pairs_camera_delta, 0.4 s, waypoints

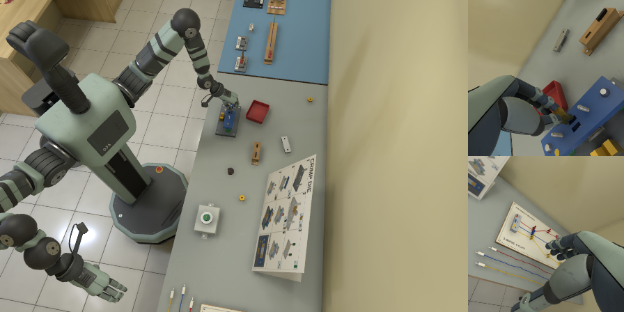R -335 333 793, 1 45 89, 83 49 -26, 81, tips 13 -10 103, 18 89 104, 3 90 105, -11 90 102. L -13 -223 1374, 6 39 92, -99 -9 11, 2, tips 13 -33 105, 20 -47 106, 6 -47 105, -8 -37 47. Base. Camera 1241, -1 -45 -89

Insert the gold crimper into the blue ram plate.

R: position x=+0 y=+1 z=+0 | L: position x=+1 y=+2 z=+7 rotation rx=-0.9 ry=+0.3 rz=+0.2 grip=-2 thumb thumb_x=+2 thumb_y=-11 thumb_z=-4 index index_x=-2 index_y=+7 index_z=-3 middle middle_x=+0 middle_y=+5 middle_z=-2 ring ring_x=+0 ring_y=+1 ring_z=+0 | base forward=+0 left=-1 turn_left=+0.0
